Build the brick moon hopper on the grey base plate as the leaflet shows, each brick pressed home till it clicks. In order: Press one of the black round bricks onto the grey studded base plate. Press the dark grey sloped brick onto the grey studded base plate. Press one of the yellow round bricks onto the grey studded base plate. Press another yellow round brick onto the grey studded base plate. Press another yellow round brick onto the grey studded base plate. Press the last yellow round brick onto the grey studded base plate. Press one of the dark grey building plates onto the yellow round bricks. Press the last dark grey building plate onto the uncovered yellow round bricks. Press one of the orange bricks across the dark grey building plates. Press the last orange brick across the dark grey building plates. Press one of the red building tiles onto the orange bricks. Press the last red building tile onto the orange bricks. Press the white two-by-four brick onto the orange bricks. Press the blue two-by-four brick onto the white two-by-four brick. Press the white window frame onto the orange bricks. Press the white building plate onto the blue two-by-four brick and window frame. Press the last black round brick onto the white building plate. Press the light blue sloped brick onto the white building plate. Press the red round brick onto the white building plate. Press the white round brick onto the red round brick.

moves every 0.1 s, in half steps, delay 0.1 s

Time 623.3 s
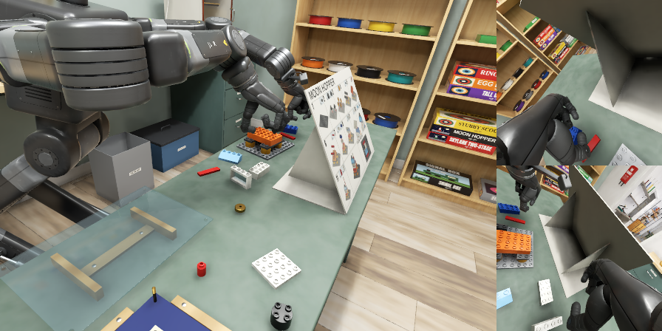C529 R515570413501600499598500518024t517519606i516574608m506543574r490540566l478539559e458520333 L552587490500600500416500445014t517474607i517432608m506456574r490460566l479461559e472525532

L496502499500458500500
L496508499500474500500
L496518497500488500500
L496522499
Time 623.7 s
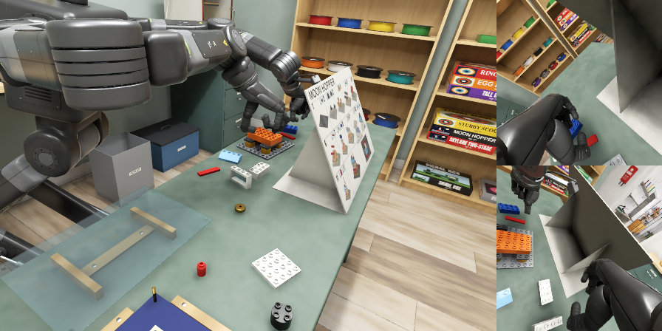C529 R515570413501600499598499518024t517519606i516574608m506543574r490540566l478539559e458520333 L551588490500600500433500426014t517474607i517432608m506456574r490460566l479461559e475525524

L498516500
L498510498
hold
hold
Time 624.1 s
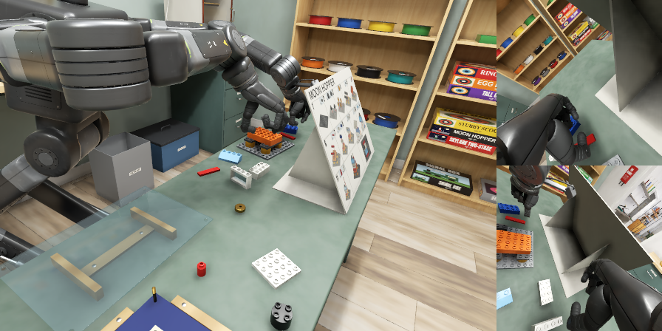C529 R515570413501600499598500518024t517519606i516574608m506543574r490540566l478539559e458520333 L552591490500600500433500426014t517474607i517432608m506456574r490460566l479461559e475527523

hold
hold
L496500499
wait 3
L496492497t500495500i500505500
L496482497
L494464499500508500500i500505500
